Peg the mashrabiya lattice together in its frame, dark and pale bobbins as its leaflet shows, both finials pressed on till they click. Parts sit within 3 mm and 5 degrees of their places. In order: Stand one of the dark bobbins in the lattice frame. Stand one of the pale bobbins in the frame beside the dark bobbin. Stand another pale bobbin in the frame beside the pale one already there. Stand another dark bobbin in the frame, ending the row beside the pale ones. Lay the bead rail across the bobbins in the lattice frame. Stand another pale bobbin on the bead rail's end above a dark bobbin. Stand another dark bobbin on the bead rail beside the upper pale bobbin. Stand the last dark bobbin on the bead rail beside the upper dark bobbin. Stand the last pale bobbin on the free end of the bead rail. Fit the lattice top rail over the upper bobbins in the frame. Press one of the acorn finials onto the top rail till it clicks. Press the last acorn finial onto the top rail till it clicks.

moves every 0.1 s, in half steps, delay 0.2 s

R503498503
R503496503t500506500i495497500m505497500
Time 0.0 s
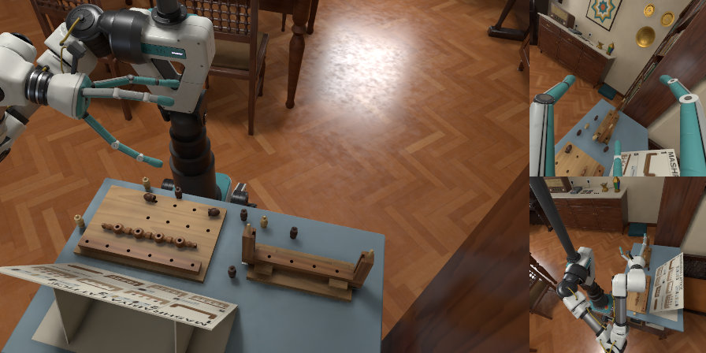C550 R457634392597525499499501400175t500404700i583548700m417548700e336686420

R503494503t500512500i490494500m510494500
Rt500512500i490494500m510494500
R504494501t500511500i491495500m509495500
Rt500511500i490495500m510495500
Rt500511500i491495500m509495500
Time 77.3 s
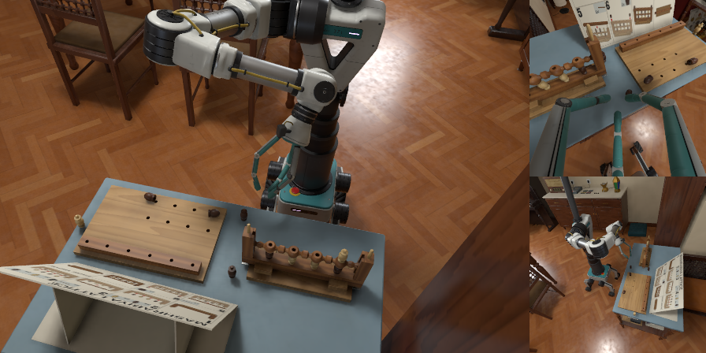C550 R506712409462579452457531585031t500478699i519511699m481511699e449628449

R480534498
R491518497
hold
hold
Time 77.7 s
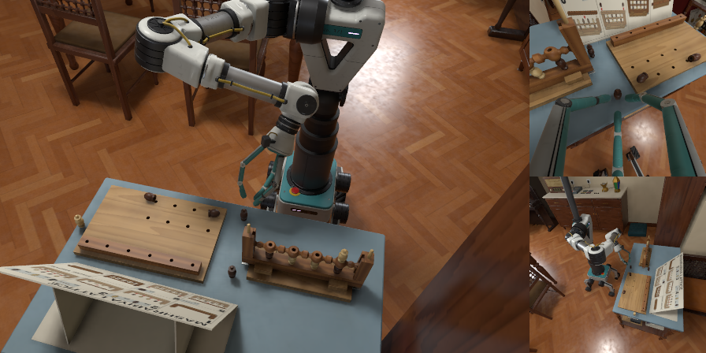C550 R498722410461578451456531584031t500478699i519511699m481511699e444634452

hold
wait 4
R498506496
R494514489497498500500
R488524480
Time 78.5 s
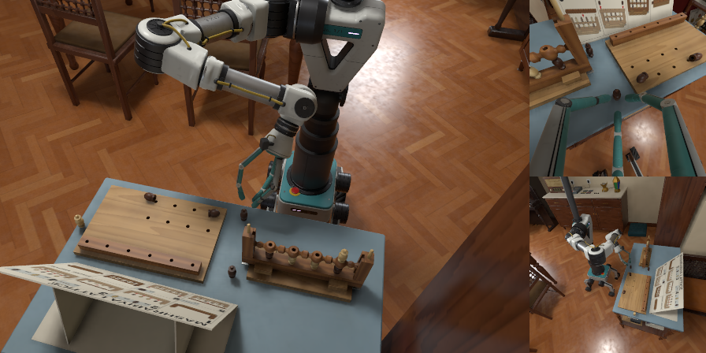C550 R498723410461578451456531584031t500478699i519511699m481511699e444635452

R485532478
R485532478
R487528482e492512506
R490520488
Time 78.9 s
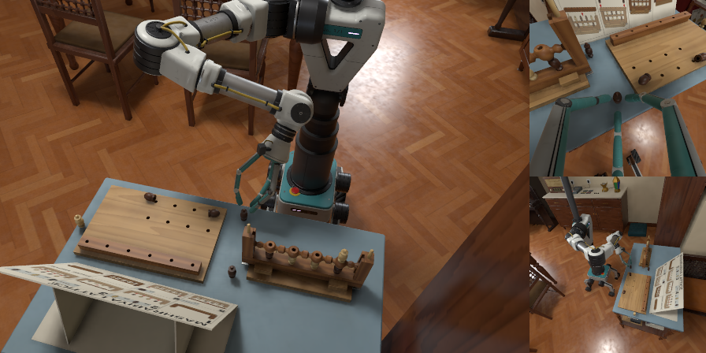C550 R496727407462578450455532584031t500478699i519511699m481511699e442637453

R494512492500500500500
hold
hold
hold
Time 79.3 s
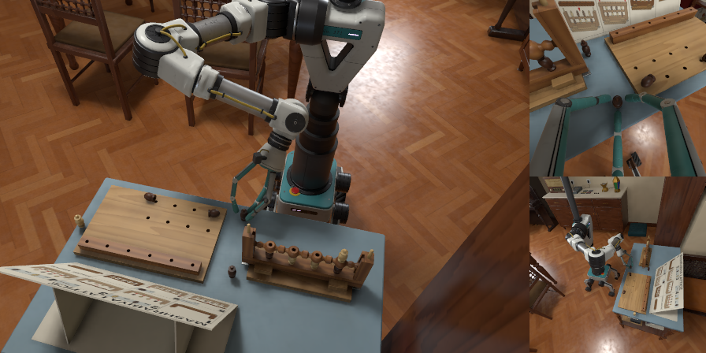C550 R494731405462578450455532583031t500478699i519511699m481511699e442638453

Rt500502500i498499500m502499500
Rt500504500i496498500m504498500
hold
Rt500504500i497498500m504498500
Rt500504500i497497500m503498500
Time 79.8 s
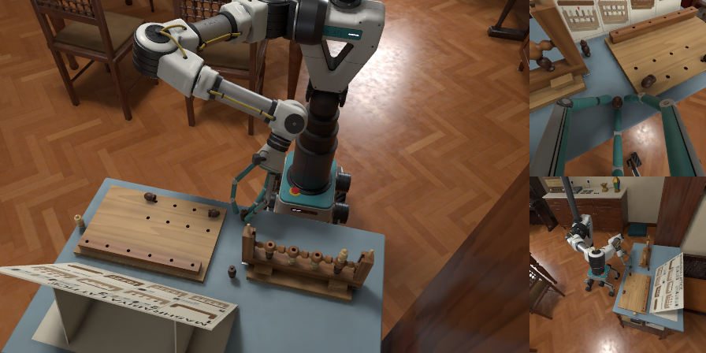C550 R494731404462578450455532583026t500481699i517510699m484510699e442638453

Ri497498500m503498500
Rt500499500i501500500m504498500
Rt500502499i497498499m503498499
Rt500506498i492495497m507496497
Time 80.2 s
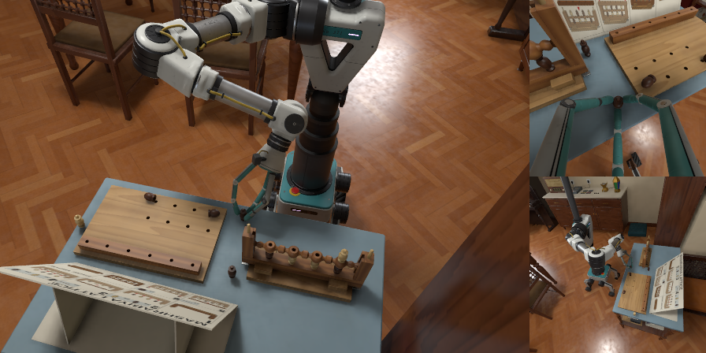C550 R494731404462578450455532584020t500484699i514508700m486508699e442638453

Rt500511497i486492495m511493495
Ri486492495m512493495
hold
Ri487491495
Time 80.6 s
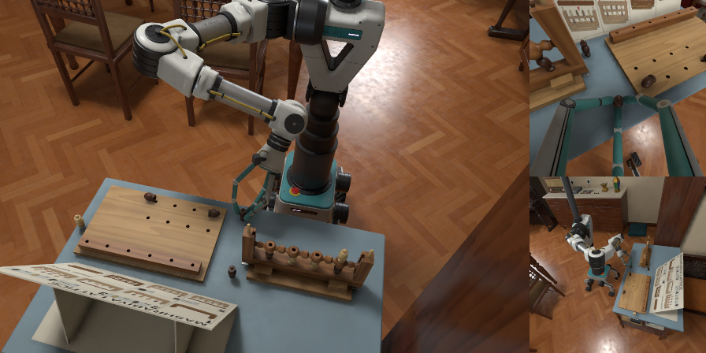C550 R494731404462578450455532584016t500485699i513508699m489506698e442638453

Rm511494496
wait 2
R501496501
R503490500
R503478497500498500500
R504462493500496500500
R507442481503490500500
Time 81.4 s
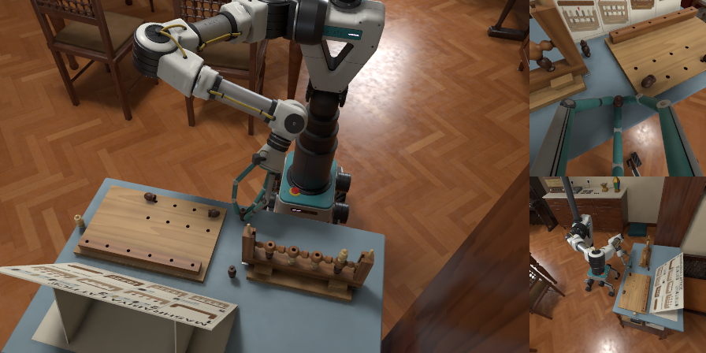C550 R494731404462578450455532583016t500485699i513508699m489506698e441638453

R512426464504482501500
R523414444506474500500
R534412430506466500500
R549412420506462500500e503458511
